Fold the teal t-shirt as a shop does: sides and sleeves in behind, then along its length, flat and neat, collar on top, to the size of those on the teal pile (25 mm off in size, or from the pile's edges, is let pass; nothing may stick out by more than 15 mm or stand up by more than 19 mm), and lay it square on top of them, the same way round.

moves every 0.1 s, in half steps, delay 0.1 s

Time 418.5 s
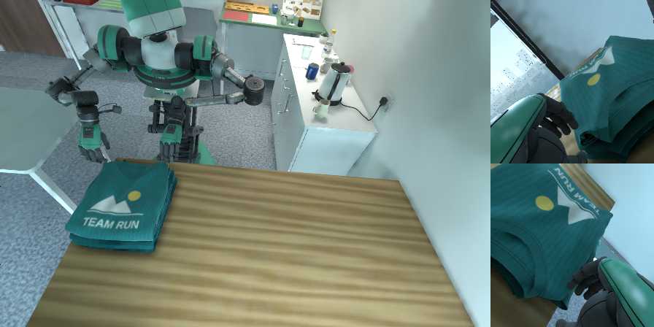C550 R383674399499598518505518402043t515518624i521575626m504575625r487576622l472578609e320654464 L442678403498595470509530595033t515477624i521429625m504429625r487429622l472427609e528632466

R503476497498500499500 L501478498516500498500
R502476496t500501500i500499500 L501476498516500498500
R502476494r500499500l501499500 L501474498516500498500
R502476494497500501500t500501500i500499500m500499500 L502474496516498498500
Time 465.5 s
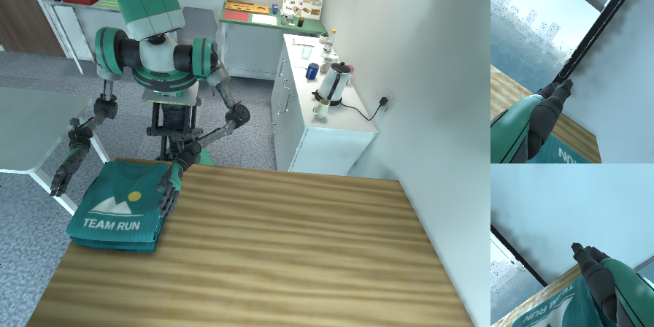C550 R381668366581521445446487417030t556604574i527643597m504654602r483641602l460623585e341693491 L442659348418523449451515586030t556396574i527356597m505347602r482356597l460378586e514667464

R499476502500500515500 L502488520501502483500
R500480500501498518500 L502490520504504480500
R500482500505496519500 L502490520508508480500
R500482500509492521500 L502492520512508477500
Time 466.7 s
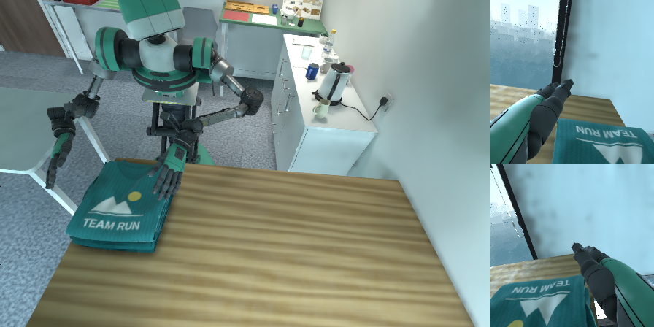C550 R382659368568565466468483407030t556604574i527643597m504654602r483641602l460623585e327678474 L443656362433568470474516595030t556396574i527356597m505347602r482356597l460378586e527642461

R504486510514490525500 L497494523512510475500
R504486510512490524500 L497494523512510477500
R504488512512490524500 L498494521510510476500
R504488512514488525500 L498494521510510476500
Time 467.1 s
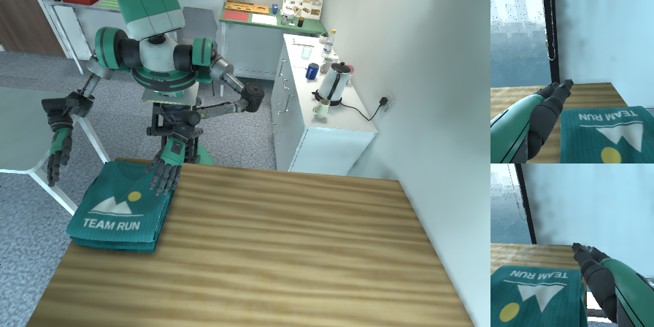C550 R382657370557579476478487403030t556604574i527643597m504654602r483641602l460623585e326672468 L443656367444581481484512598030t556396574i527356597m505347602r482356597l460378586e526637459

R505488513514488525500 L497496523511510474500
R507490514512490524500 L497496523510510476500
R507490516510490523500 L497496523512510477500
R507490516512490522500 L497496523511508479500
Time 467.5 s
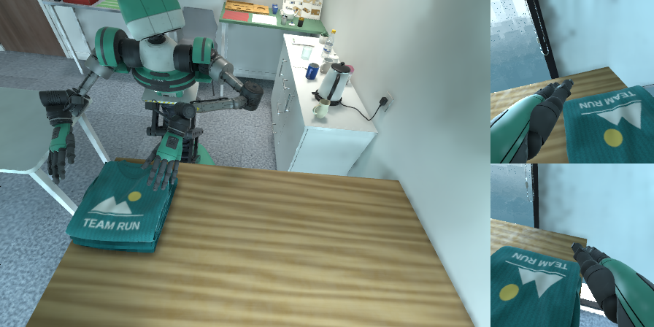C550 R383656374543589487487492401030t556604574i527643597m504654602r483641602l460623585e326666462 L443656372457590491493507600030t556396574i527356597m505347602r482356597l460378586e524634457

R505492515512490522500 L496494520509508478500
R507494516511492522500 L495498522509508478500
R507494516511492522500 L496498520509508478500
R507494516511492520500 L495498522510508480500
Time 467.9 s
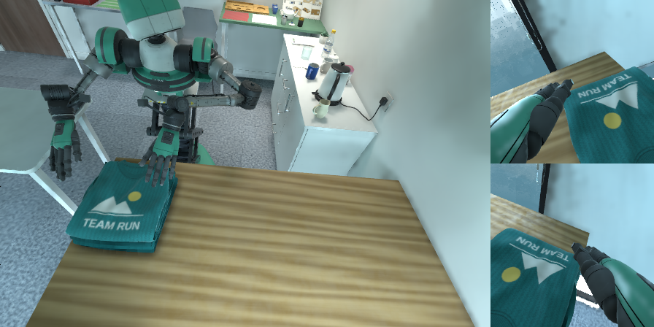C550 R384655377530595497494499400030t556604574i527643597m504654602r483641602l460623585e327660457 L442655377472596499499501600030t556396574i527356597m505347602r482356597l460378586e521631454

R507494516509492519500 L496496520510508480500
R505496515509492519500 L497498518508508481500
R505496513509492519500 L495498517508508481500
R507496514508492516500 L497498518507506483500
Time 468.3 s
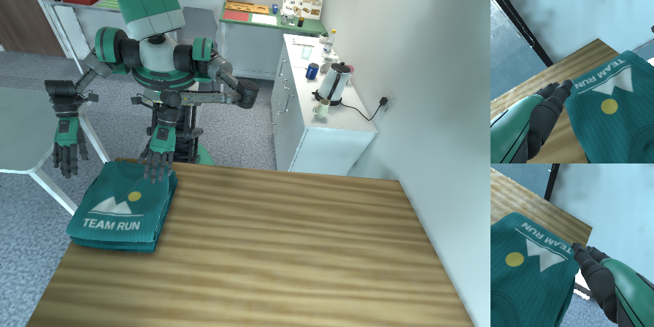C550 R385654380516599505499506400030t556604574i527643597m504654602r483641602l460623585e330656453 L442655381485599506504494600030t556396574i527356597m505347602r482356597l460378586e518628451

R507496514508492516500 L497496518507506483500
R505498515507494514500 L497498518506506485500e489482491
R504498512507494514500 L496498516508506486500
R504498512505494513500e499478491 L497500514507504488500
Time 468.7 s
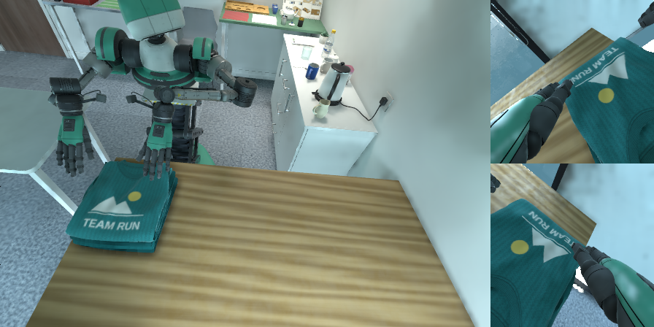C550 R385654383505599511503511401030t556604574i527643597m504654602r483641602l460623585e331653450 L442655385496599512508489599030t556396574i527356597m505347602r482356597l460378586e516625449

R504498510506494511500e497474492 L497500512505504489500
L499500508
R501500503501500503500
hold
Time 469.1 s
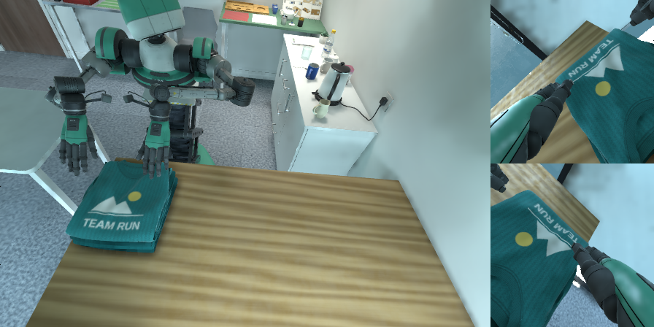C550 R386654385500599514504514401030t556604574i527643597m504654602r483641602l460623585e331650449 L442655386501599514509486599030t556396574i527356597m505347602r482356597l460378586e514624448

hold
R490498498 L512500498
R477498497 L523500496
R466500494 L533500494
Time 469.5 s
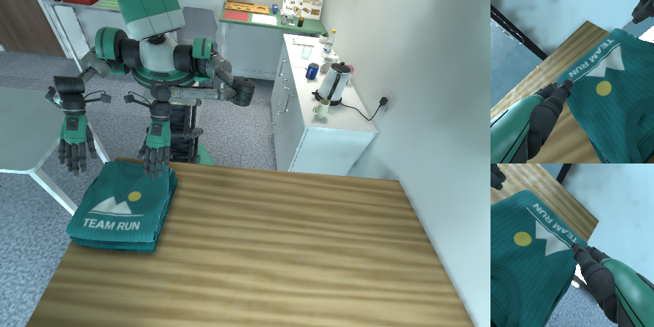C550 R384654384499599514504514401030t556604574i527643597m504654602r483641602l460623585e330650450 L444655386501599514509486599030t556396574i527356597m505347602r482356597l460378586e515624449

R461500495 L538500492
R457500493 L541500491
R453500494 L545500490501500498500
R451500493 L548498489
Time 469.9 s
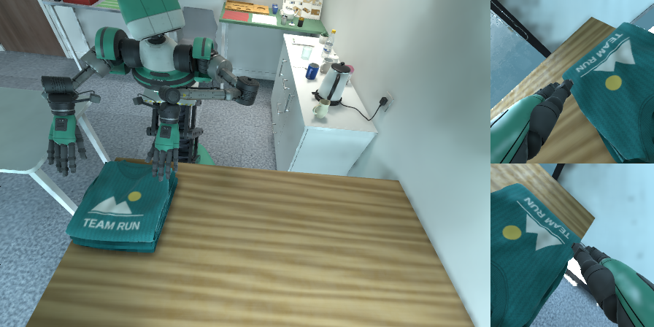C550 R375654383500599514504514401030t556604574i527643597m504654602r483641602l460623585e325650453 L452655384501599514509486599030t556396574i527356597m505347602r482356597l460378586e520625452

R449500492 L549498490
R452498491 L549498490
R454498492 L548500489
R455500493 L545500490
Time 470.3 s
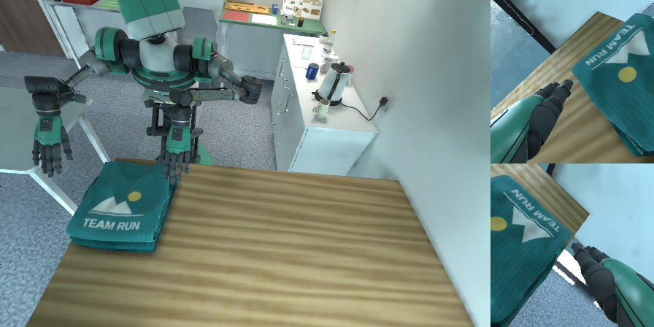C550 R365654381500599514504514401030t556604574i527643597m504654602r483641602l460623585e321649456 L462655382501599514509486599030t556396574i527356597m505347602r482356597l460378586e524626456

R459500494 L540500493
R463498496 L533498492
R471500497 L528498494
R482500497
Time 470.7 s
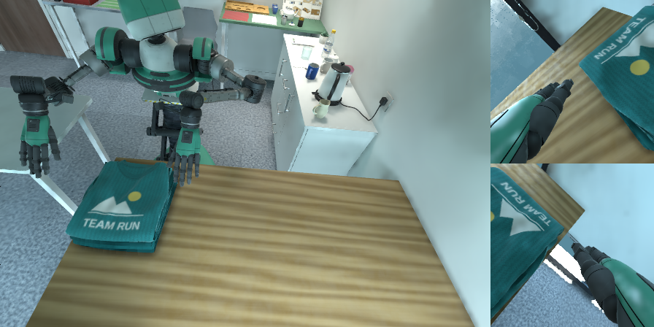C550 R358654380500599513504513401030t556604574i527643597m504654602r483641602l460623585e318649458 L469655380501599514509486599030t556396574i527356597m505347602r482356597l460378586e526626458

L506500500
L500500500
hold
L497500501
L487504501497504501500
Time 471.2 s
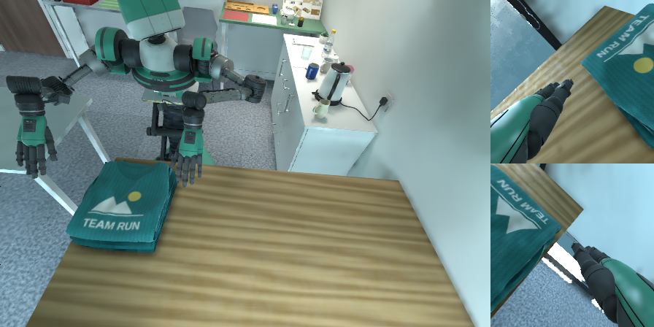C550 R357654380499599513504513401030t556604574i527643597m504654602r483641602l460623585e318649458 L470655380501599514509486599030t556396574i527356597m505347602r482356597l460378586e527626459

L476508501497506501500e497498497
L468512500495508502500
L463512500495508502500
L461516501495508502500
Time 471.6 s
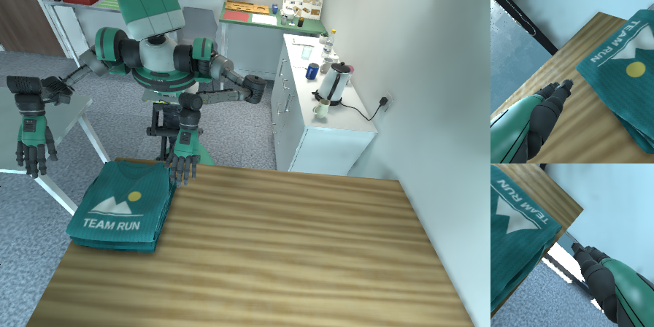C550 R357654380499599513504513401030t556604574i527643597m504654602r483641602l460623585e318649458 L464657380501599511514489598030t556396574i527356597m505347602r482356597l460378586e526627458

L458516502493508501500
L456518501493510501500
L456520501493512501500
L454520503492512503500
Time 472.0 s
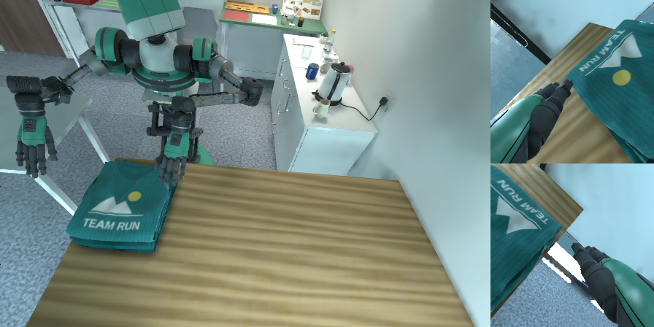C550 R357654380499599513504513401030t556604574i527643597m504654602r483641602l460623585e318649458 L455661380500600506521494598030t556396574i527356597m505347602r482356597l460378586e523629456

L452520502492512503500
L452522502492512503500
L452522502490512503500e487508490
L451524504490514503500e487508490
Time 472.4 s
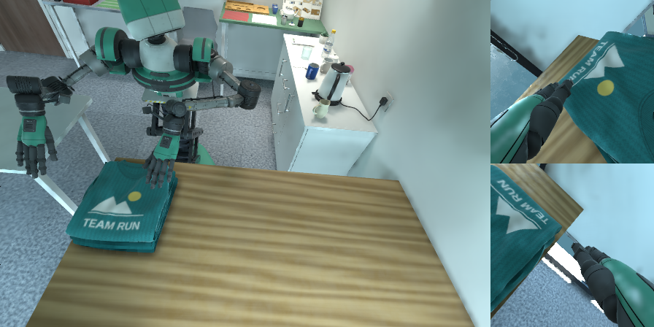C550 R357654380499599513504513401030t556604574i527643597m504654602r483641602l460623585e318649458 L445666380499600500529500596030t556396574i527356597m505347602r482356597l460378586e521631453

L449524503490514503500e485510489
L452526502490514503500
L452526502490514503500
L452528502492512503500
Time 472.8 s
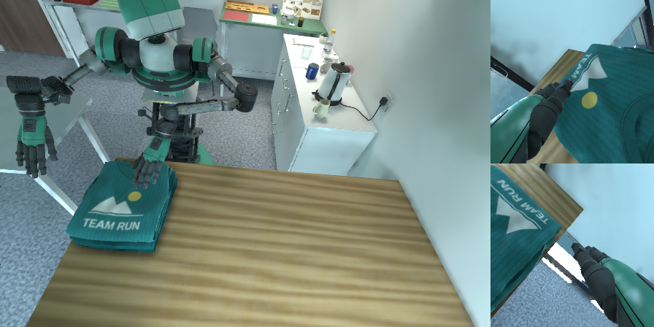C550 R357654380499599513504513401030t556604574i527643597m504654602r483641602l460623585e318649458 L435671380497600494538507592030t556396574i527356597m505347602r482356597l460378586e518634451

L451528504492512503500
L452526502492510503500
L450528501492508503500
L448530500494506504500
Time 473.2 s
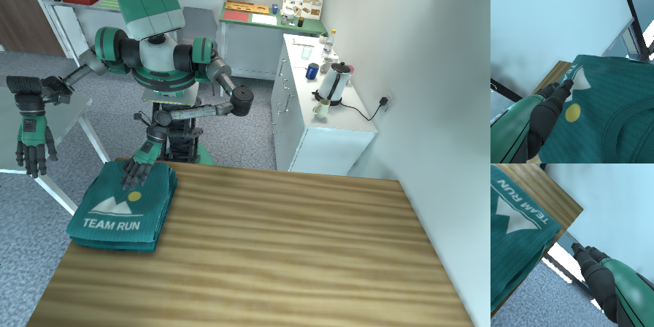C550 R357654380499599513504513401030t556604574i527643597m504654602r483641602l460623585e318649458 L425677380494599489544512589030t556396574i527356597m505347602r482356597l460378586e513638449

L447532502494506504500e471514486
L449530503495506502500
L454528503495506502500
L460528503495506502500
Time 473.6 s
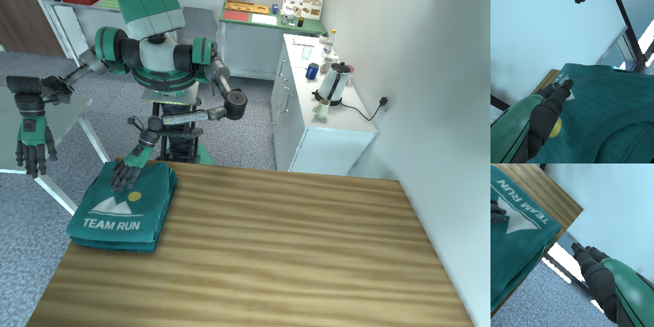C550 R357654380499599513504513401030t556604574i527643597m504654602r483641602l460623585e318649458 L414683380492599486548516586030t556396574i527356597m505347602r482356597l460378586e507641446

L469528502494504504500
L478524502494504504500
L487522501497504503500
L491518501497504501500
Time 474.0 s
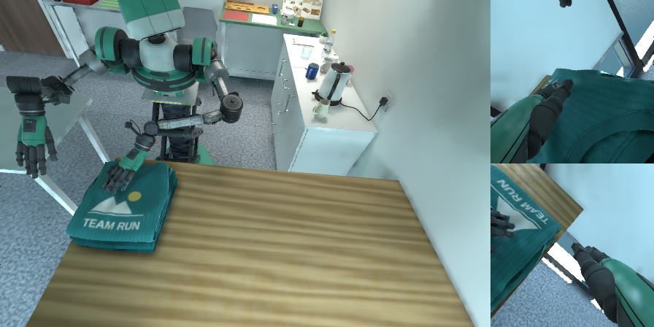C550 R357654380499599513504513401030t556604574i527643597m504654602r483641602l460623585e318649458 L409688380490598483550520584030t556396574i527356597m505347602r482356597l460378586e504645446

L496514500
L499514502
L499512502
L500512500
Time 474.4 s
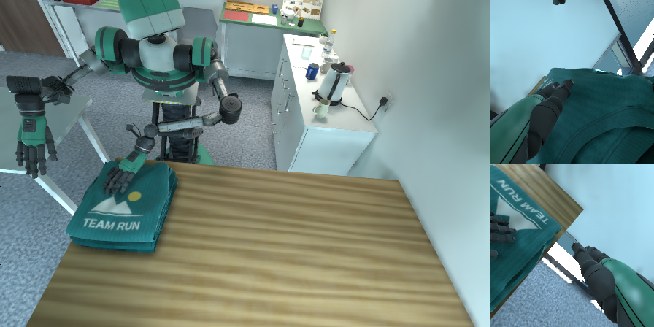C550 R357654380499599513504513401030t556604574i527643597m504654602r483641602l460623585e318649458 L409691380489598482551521584030t556396574i527356597m505347602r482356597l460378586e504646446

L498510499
L500510500
L499508502
L500506500
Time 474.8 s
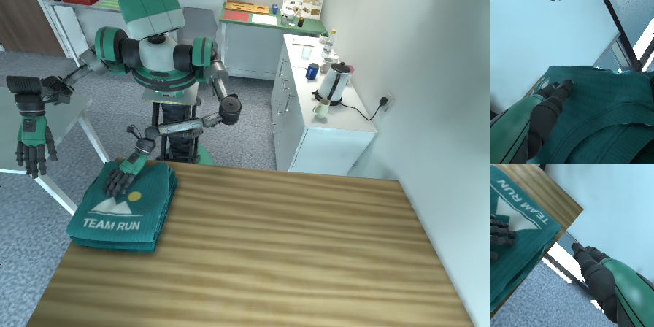C550 R357654380499599513504513401030t556604574i527643597m504654602r483641602l460623585e318649458 L408694380489598482551521584030t556396574i527356597m505347602r482356597l460378586e503647446

L500504500
L500504500
L501504503
hold
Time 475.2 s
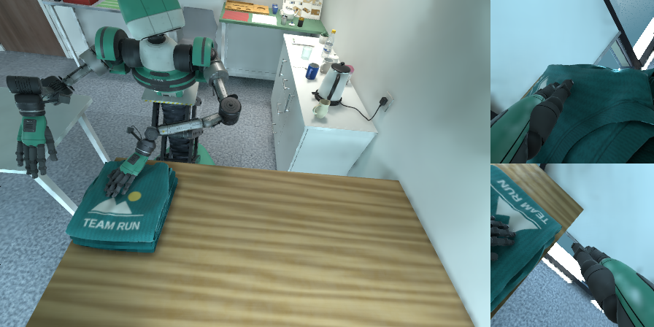C550 R357654380499599513504513401030t556604574i527643597m504654602r483641602l460623585e318649458 L408695380489598482551521584030t556396574i527356597m505347602r482356597l460378586e503648446

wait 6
L500502500
L500504500
L500506500
L500504500
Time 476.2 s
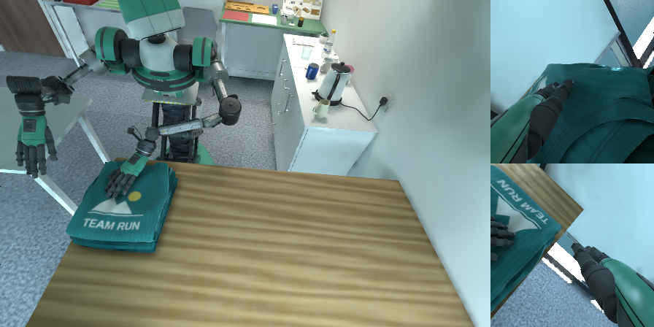C550 R357654380499599513504513401030t556604574i527643597m504654602r483641602l460623585e318649458 L409695380489598482551521584030t556396574i527356596m505347602r482356597l460378586e503648446

hold
hold
L499500502
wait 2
L500500500
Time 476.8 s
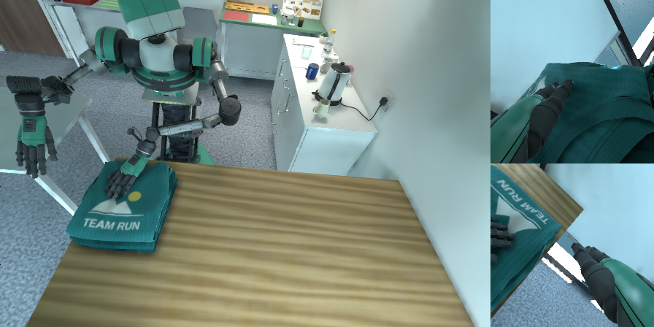C550 R357654380499599513504513401030t556604574i527643597m504654602r483641602l460623585e318649458 L408696380489598482550521584030t556396574i527356596m505347602r482356597l460378586e503649446

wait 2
L500502500
L500504500
L500506500
L500504500
L500504500i500501501
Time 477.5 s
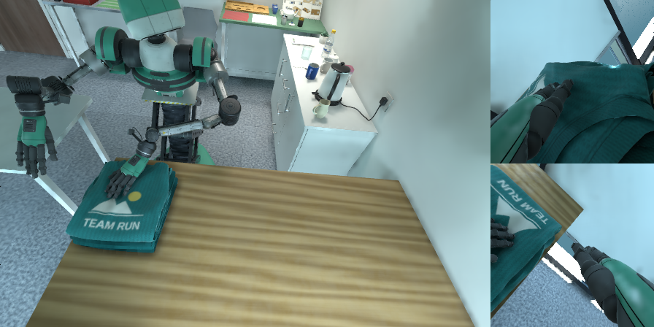C550 R357654380499599513504513401030t556604574i527643597m504654602r483641602l460623585e318649458 L408697380489598482550521584030t556396574i527356596m505347602r482356597l460378586e503649446

hold
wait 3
L499500502
L497500503
L494500504
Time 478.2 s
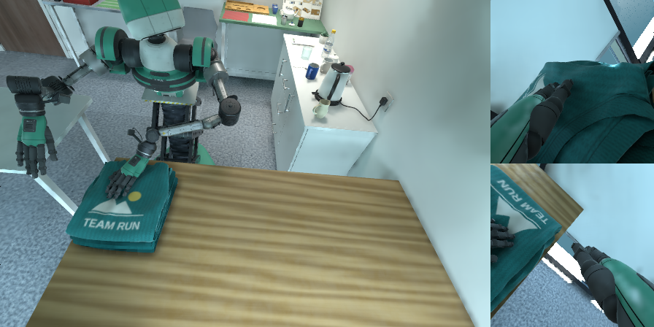C550 R357654380499599513504513401030t556604574i527643597m504654602r483641602l460623585e318649458 L408697380489598482550521584030t556396574i527356596m505346602r482356597l460378586e503649446

L492500503i500501501
L492500503
L493498501i500501501m500500501
Le498492495
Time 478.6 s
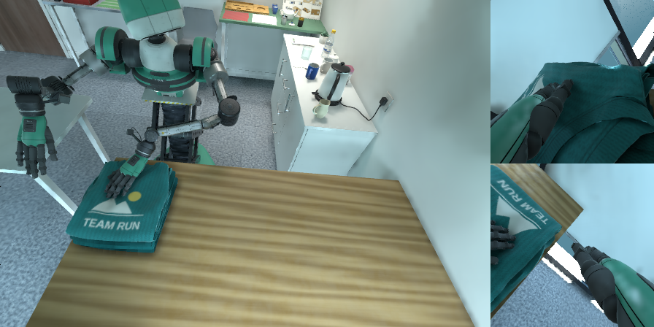C550 R357654380499599513504513401030t556604574i527643597m504654602r483641602l460623585e318649458 L407697380489598482550521584030t556396574i526357597m504346601r482356597l460378586e502650446

Lm500501501
hold
hold
hold
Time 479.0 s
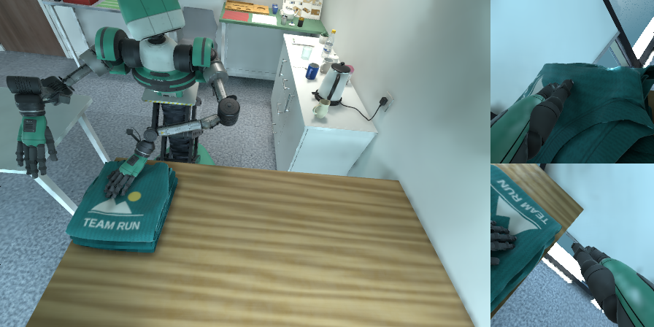C550 R357654380499599513504513401030t556604574i527643597m504654602r483641602l460623585e318649458 L407697380489598482550521584029t556396574i526357597m504347602r482356597l460378586e502649446

L497500501
L495500502
L493500501i501500500
L491500501
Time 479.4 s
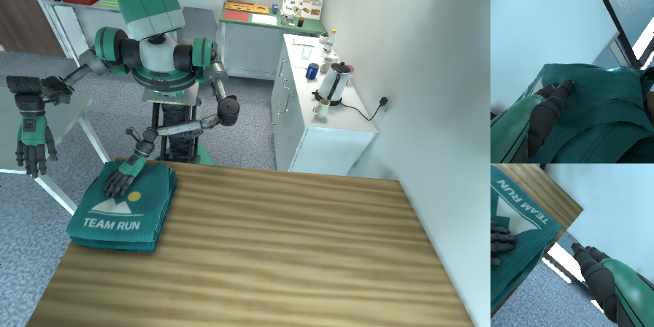C550 R357654380499599513504513401030t556604574i527643597m504654602r483641602l460623585e318649458 L406697380489598482550521584029t556396574i526357597m504347602r482356597l460378586e501649445

L491500501
L493500501
L495500502i502500500m501500500
hold
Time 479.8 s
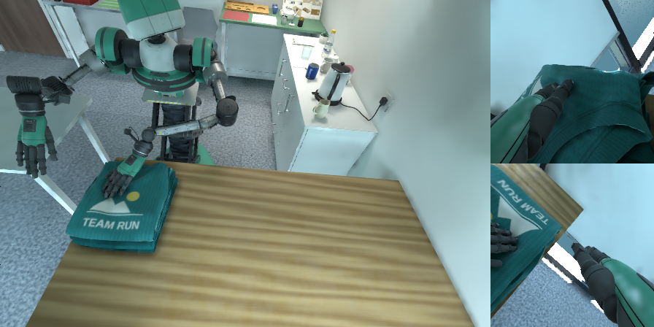C550 R357654380499599513504513401030t556604574i527643597m504654602r483641602l460623585e318649458 L405697380489598482550521584029t556396574i526357597m504347602r482356597l460378586e500649445

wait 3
Li501500501m502501500
hold
hold
Li500501501
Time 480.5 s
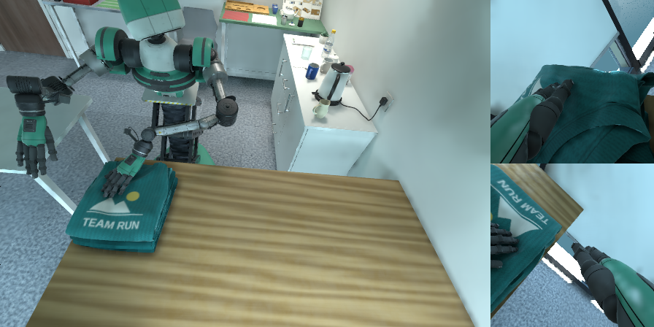C550 R357654380499599513504513401030t556604574i527643597m504654602r483641602l460623585e318649458 L404697381489598482550521584030t556396574i527356597m505347601r482356597l460378586e500649445

Lm500501502
Li500500499
hold
Lm500500501
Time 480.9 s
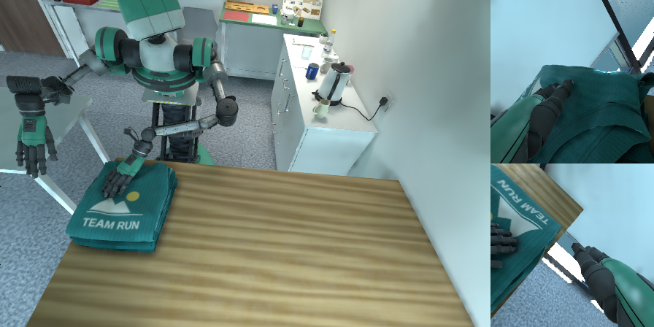C550 R357654380499599513504513401030t556604574i527643597m504654602r483641602l460623585e318649458 L404697381489598482550521584029t556396574i527356596m505347602r482356597l460378586e500649445

hold
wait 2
Li500501501
Lm500500499
hold
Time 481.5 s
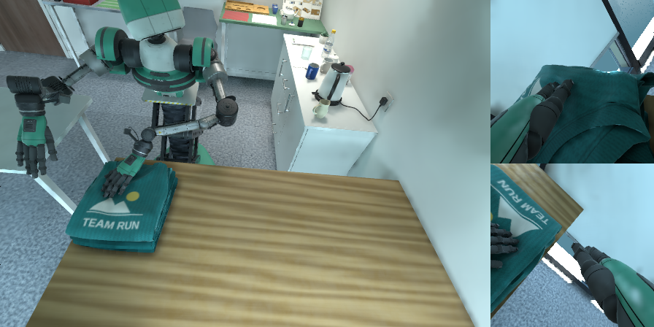C550 R357654380499599513504513401030t556604574i527643597m504654602r483641602l460623585e318649458 L404697381489598482550521584030t556396574i527356596m505347603r482356597l460378586e500649445

hold
Li500500501
hold
hold
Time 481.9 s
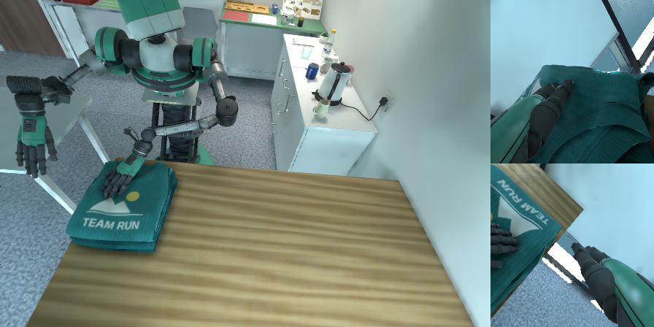C550 R357654380499599513504513401030t556604574i527643597m504654602r483641602l460623585e318649458 L404697381489598482550521584030t556396574i527356596m504347601r482356597l460378586e500649445

Li500501501
hold
Lm500500501
hold
hold
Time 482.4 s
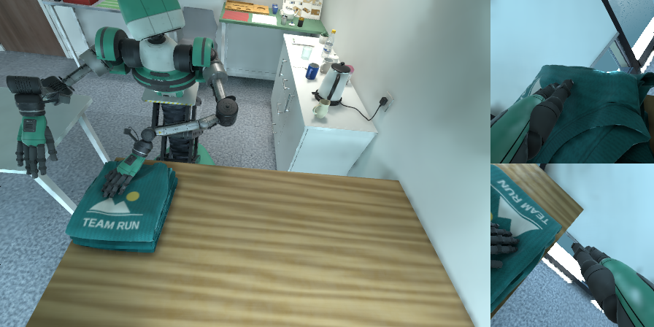C550 R357654380499599513504513401030t556604574i527643597m504654602r483641602l460623585e318649458 L404697381489598482550521584030t556396574i527357597m504346601r482356597l460378586e500649445

Lm500501501
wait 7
L497500501
L496500500m501501500
L496498500
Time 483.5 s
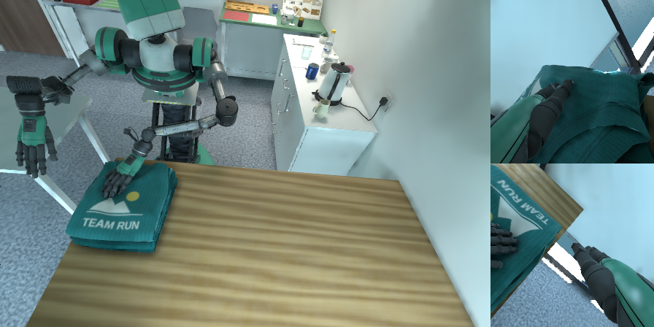C550 R357654380499599513504513401030t556604574i527643597m504654602r483641602l460623585e318649458 L404697381489598482550521584030t556396574i526357597m504347602r482356597l460378586e500649445

L496496500
L493496501i501500500
L493494501
L493492501
